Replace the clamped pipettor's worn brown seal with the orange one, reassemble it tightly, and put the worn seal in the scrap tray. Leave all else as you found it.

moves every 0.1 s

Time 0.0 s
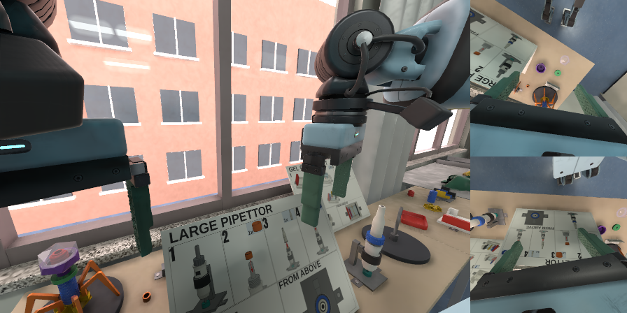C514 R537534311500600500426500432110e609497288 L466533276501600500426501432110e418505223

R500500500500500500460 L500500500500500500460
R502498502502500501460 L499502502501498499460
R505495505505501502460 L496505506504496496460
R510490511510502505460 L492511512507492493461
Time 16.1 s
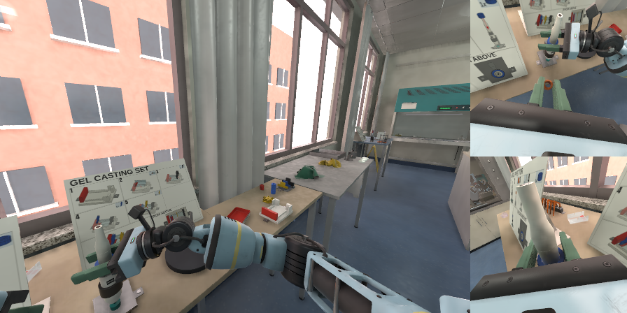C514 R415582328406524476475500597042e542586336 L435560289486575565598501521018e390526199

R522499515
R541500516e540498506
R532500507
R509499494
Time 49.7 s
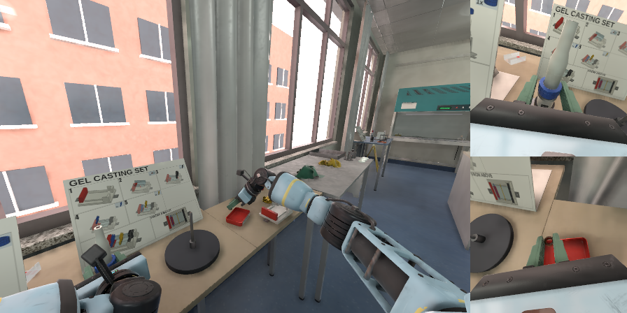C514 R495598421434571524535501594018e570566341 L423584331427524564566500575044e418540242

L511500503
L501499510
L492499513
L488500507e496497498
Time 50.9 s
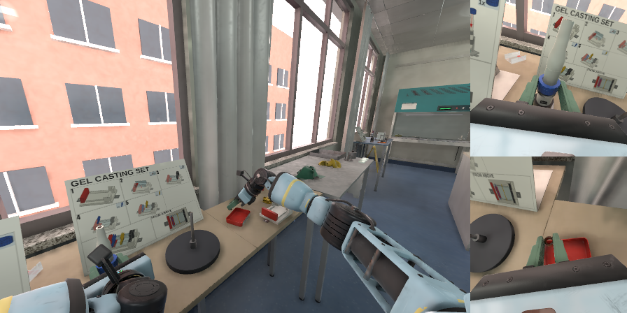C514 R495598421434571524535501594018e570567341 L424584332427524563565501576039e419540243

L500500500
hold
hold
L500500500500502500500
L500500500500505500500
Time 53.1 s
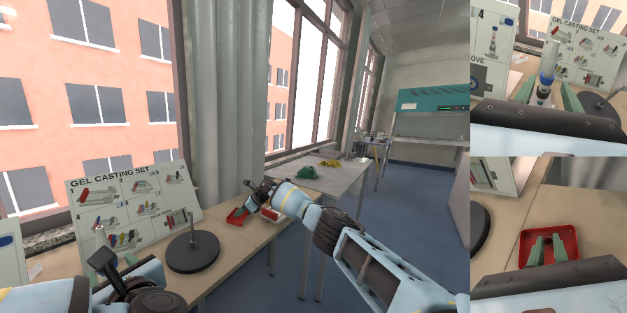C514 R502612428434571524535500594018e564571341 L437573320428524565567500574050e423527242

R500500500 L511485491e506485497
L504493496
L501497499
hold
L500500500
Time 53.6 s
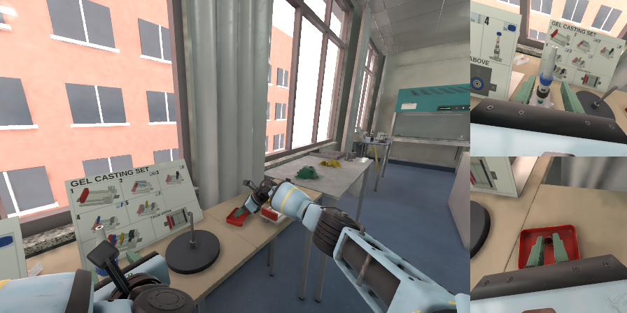C514 R502612428434571525535500594018e564571341 L439570318427524564566500575050e425523241

R500500500500500500512
hold
hold
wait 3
R500499500
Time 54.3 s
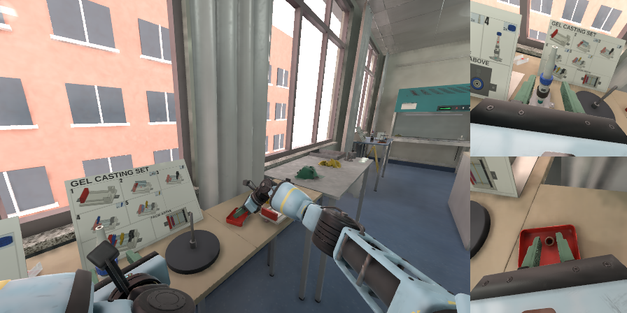C514 R502612428434571525535500594030e564571341 L439570318427524564566500575050e425523241

R501494499
R503489499
R505481499
R506475498
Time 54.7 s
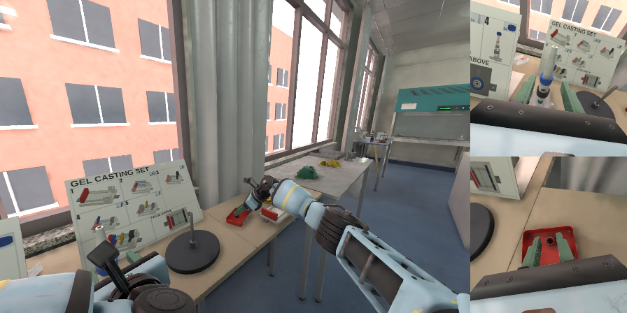C514 R503608427434571525535500594030e567569341 L439570318427524564566500575050e425523241

R510469496
R514466494
R518464493
R518466493
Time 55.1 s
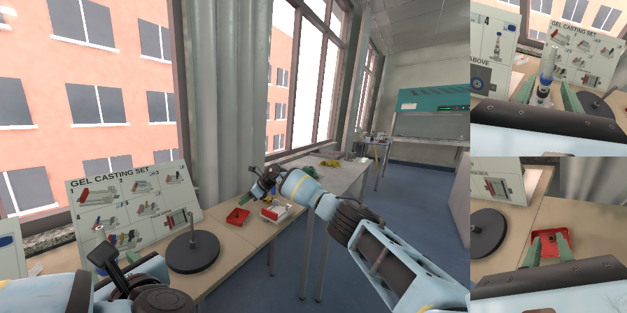C514 R509593425434571525535500594030e575564341 L439570318427524564566500575050e425523241

R515474495
R510483497
R505492498
hold
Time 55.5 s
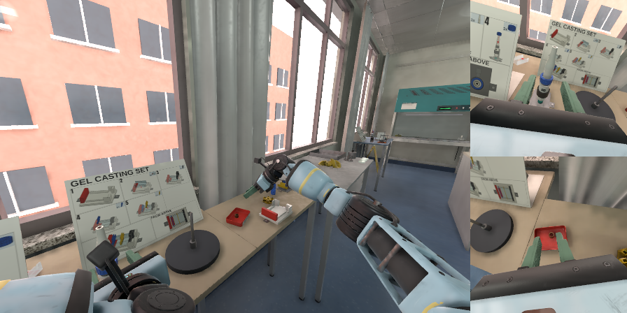C514 R514585423434571525535500594030e579561340 L439570318427524564566500575050e425523241

hold
hold
hold
hold
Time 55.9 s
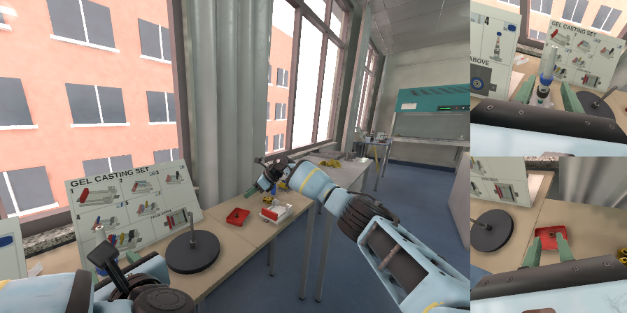C514 R514585423434571525535500594030e579561340 L439570318427524564566500575050e425523241

hold
hold
hold
hold
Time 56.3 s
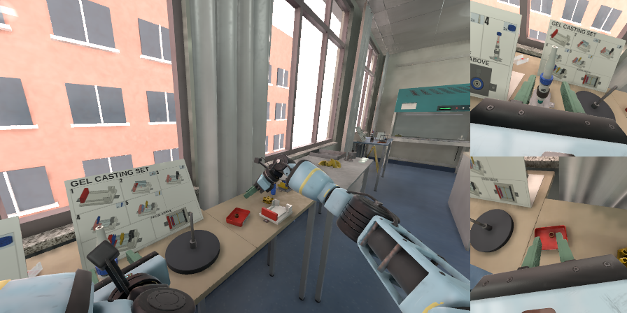C514 R514585423434571525535500594030e579561340 L439570318427524564566500575050e425523241

done
